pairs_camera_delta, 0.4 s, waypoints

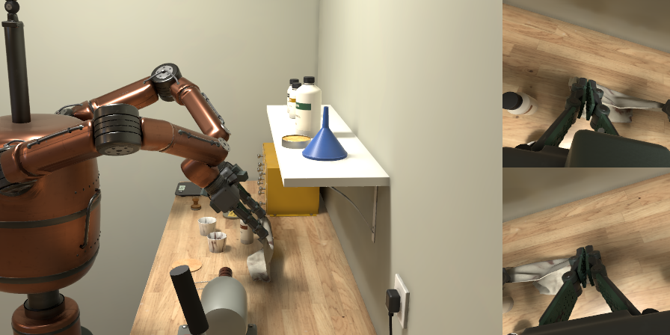R 29 185 1662, 67 71 23, 2 29 -96, 1. L 25 139 1820, 67 71 22, 1 28 -96, 2. Camera 811, -1 -96 -28

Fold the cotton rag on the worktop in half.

R: position x=-35 y=-84 z=-27 rotation rx=+0.0 ry=+0.9 rz=-1.5 grip=-1 | L: position x=-36 y=-85 z=-27 rotation rx=+0.4 ry=+0.0 rz=-1.7 grip=+3
